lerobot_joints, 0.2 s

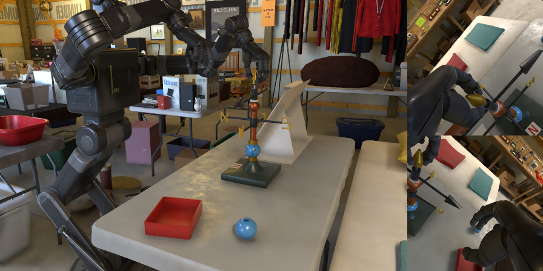R joints 117 35 -83 107 -100 97 -104, 465 -118 423, 0 0 -100, 99 -13 0, 42, tips 15 18 124, 24 75 125, 6 75 125, -10 40 66, -21 40 60. L joints 89 17 -54 72 61 -88 20, 610 66 377, 0 0 -100, -90 43 0, 17, tips 15 -30 124, 24 -62 125, 6 -63 125, -10 -40 64, -21 -39 57. Torso joints 315. Base. Camera 870 -1120 510, -35 90 -27, 93 36 -1
{"right_j1.pos": 117.1, "right_j2.pos": 35.5, "right_j3.pos": -83.0, "right_j4.pos": 106.7, "right_j5.pos": -100.2, "right_j6.pos": 97.2, "right_j7.pos": -103.5, "right_grip.pos": 44, "right_thumb_x.pos": 15.2, "right_thumb_y.pos": 18.1, "right_thumb_z.pos": 124.3, "right_index_x.pos": 23.8, "right_index_y.pos": 75.2, "right_index_z.pos": 125.1, "right_middle_x.pos": 6.0, "right_middle_y.pos": 75.3, "right_middle_z.pos": 124.9, "right_ring_x.pos": -10.0, "right_ring_y.pos": 40.1, "right_ring_z.pos": 65.6, "right_little_x.pos": -21.3, "right_little_y.pos": 39.6, "right_little_z.pos": 59.7, "left_j1.pos": 89.3, "left_j2.pos": 17.4, "left_j3.pos": -53.8, "left_j4.pos": 71.6, "left_j5.pos": 60.8, "left_j6.pos": -88.0, "left_j7.pos": 19.7, "left_grip.pos": 18, "left_thumb_x.pos": 15.1, "left_thumb_y.pos": -30.0, "left_thumb_z.pos": 123.8, "left_index_x.pos": 24.0, "left_index_y.pos": -61.9, "left_index_z.pos": 125.0, "left_middle_x.pos": 6.4, "left_middle_y.pos": -63.0, "left_middle_z.pos": 125.0, "left_ring_x.pos": -9.5, "left_ring_y.pos": -39.9, "left_ring_z.pos": 63.9, "left_little_x.pos": -20.9, "left_little_y.pos": -38.9, "left_little_z.pos": 57.5, "t1.pos": 314.5, "forward.pos": 0.0, "left.pos": 0.0, "turn_left.pos": 0.0}

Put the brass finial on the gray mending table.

{"right_j1.pos": 117.1, "right_j2.pos": 35.5, "right_j3.pos": -83.0, "right_j4.pos": 106.7, "right_j5.pos": -100.2, "right_j6.pos": 97.2, "right_j7.pos": -103.5, "right_grip.pos": 44, "right_thumb_x.pos": 14.8, "right_thumb_y.pos": 18.2, "right_thumb_z.pos": 124.3, "right_index_x.pos": 23.7, "right_index_y.pos": 75.3, "right_index_z.pos": 125.1, "right_middle_x.pos": 6.0, "right_middle_y.pos": 74.6, "right_middle_z.pos": 124.9, "right_ring_x.pos": -10.0, "right_ring_y.pos": 40.2, "right_ring_z.pos": 65.5, "right_little_x.pos": -20.9, "right_little_y.pos": 39.0, "right_little_z.pos": 59.3, "left_j1.pos": 91.9, "left_j2.pos": 16.5, "left_j3.pos": -53.0, "left_j4.pos": 69.4, "left_j5.pos": 61.6, "left_j6.pos": -89.6, "left_j7.pos": 18.8, "left_grip.pos": 3, "left_thumb_x.pos": 16.9, "left_thumb_y.pos": -50.3, "left_thumb_z.pos": 117.1, "left_index_x.pos": 22.0, "left_index_y.pos": -51.9, "left_index_z.pos": 122.0, "left_middle_x.pos": 5.4, "left_middle_y.pos": -53.5, "left_middle_z.pos": 120.5, "left_ring_x.pos": -9.5, "left_ring_y.pos": -39.9, "left_ring_z.pos": 60.9, "left_little_x.pos": -19.9, "left_little_y.pos": -38.9, "left_little_z.pos": 54.5, "t1.pos": 314.6, "forward.pos": -0.1, "left.pos": -0.1, "turn_left.pos": 0.0}
